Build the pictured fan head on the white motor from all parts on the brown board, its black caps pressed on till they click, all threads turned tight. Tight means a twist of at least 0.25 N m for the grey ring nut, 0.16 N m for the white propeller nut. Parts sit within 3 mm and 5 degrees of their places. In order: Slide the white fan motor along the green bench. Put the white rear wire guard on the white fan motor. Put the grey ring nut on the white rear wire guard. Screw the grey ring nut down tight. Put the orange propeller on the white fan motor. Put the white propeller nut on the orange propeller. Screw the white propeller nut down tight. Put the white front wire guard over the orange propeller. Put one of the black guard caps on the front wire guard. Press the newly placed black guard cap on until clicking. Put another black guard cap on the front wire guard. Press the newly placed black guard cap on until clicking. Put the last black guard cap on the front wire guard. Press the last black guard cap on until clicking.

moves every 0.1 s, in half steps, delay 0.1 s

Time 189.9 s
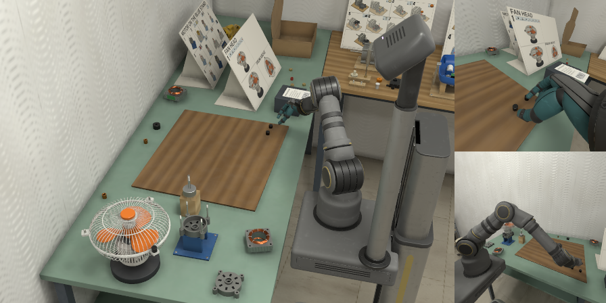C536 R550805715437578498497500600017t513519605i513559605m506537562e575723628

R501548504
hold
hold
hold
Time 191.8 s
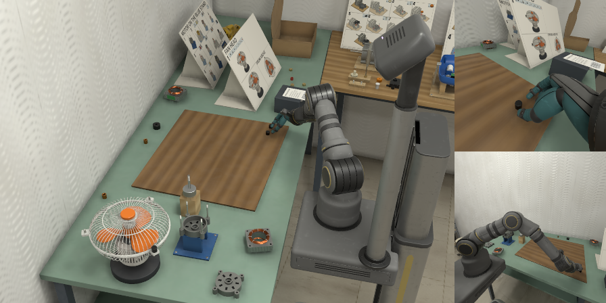C536 R542817719437578499498500600012t513522605i512557606m506537562e571732633

R478522501t500505500i501494500
Rt500505500i501494500
R496502501t500505500i500494500
Rt500502499i500498499
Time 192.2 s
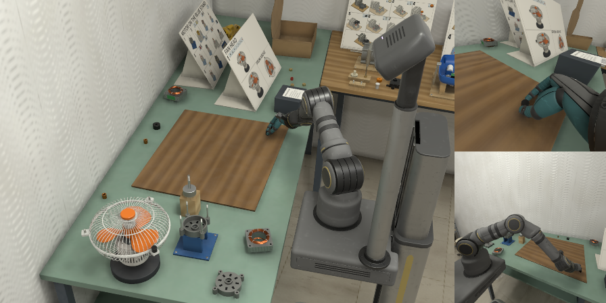C536 R539819720437578499499500600005t513526605i513552606m506537562e571734634

Rt501505498i501494498m500500499
Rt500507497i501493497m500500497
Rt500505499i500496499
R500496498t500504499m500500497
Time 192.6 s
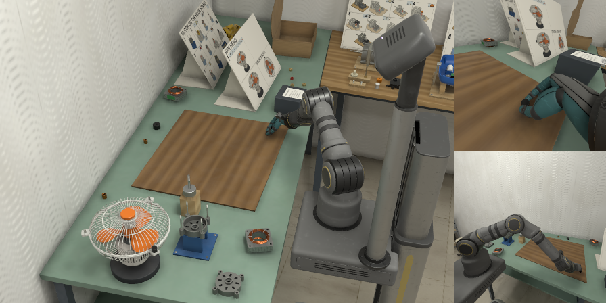C536 R539820720437578499499500600005t513527604i513551605m506537560e570734634

R500474498m500500497
R500446498i501496499
R498416500
R498400498
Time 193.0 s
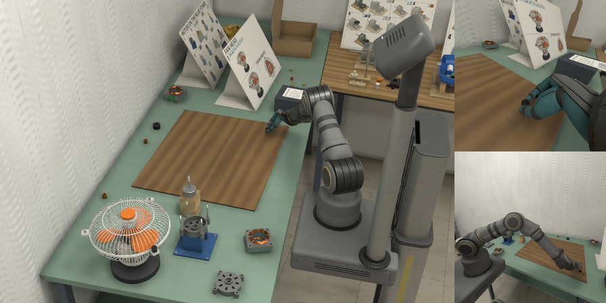C536 R539812720437578499499500600005t513527604i513551606m506537557e570730632

R490392489500496500500
R478392475500492500500
R456406446500486500500
R432420419500478500500t500505498i500495498
